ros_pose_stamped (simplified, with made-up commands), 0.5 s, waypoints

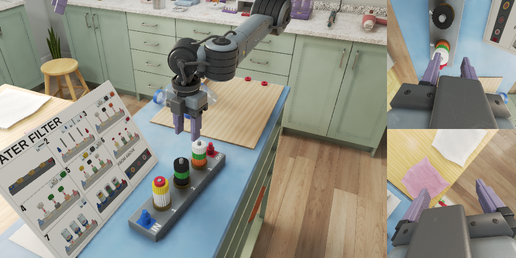R 429 -383 353, 46 -14 -88, -29 -96 0, 94. L 402 261 148, 0 0 -100, 22 -98 0, 42. Base. Camera 839 780 638, -54 -61 -58, -74 67 -1
right_pose: {position: {x: 0.4290, y: -0.3825, z: 0.3532}, orientation: {x: 0.958, y: -0.142, z: 0.244, w: 0.039}}
right_gripper: {position: 0.0940}
left_pose: {position: {x: 0.4020, y: 0.2608, z: 0.1480}, orientation: {x: 0.994, y: 0.109, z: 0.000, w: 0.001}}
left_gripper: {position: 0.0424}
base: {forward: 0.0000, left: 0.0000, turn_left: 0.000}

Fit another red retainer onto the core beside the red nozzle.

right_pose: {position: {x: 0.4290, y: -0.3823, z: 0.3530}, orientation: {x: 0.958, y: -0.142, z: 0.245, w: 0.039}}
left_pose: {position: {x: 0.2224, y: 0.1770, z: 0.1239}, orientation: {x: 0.987, y: -0.159, z: 0.001, w: 0.000}}
base: {forward: 0.0002, left: 0.0001, turn_left: 0.000}
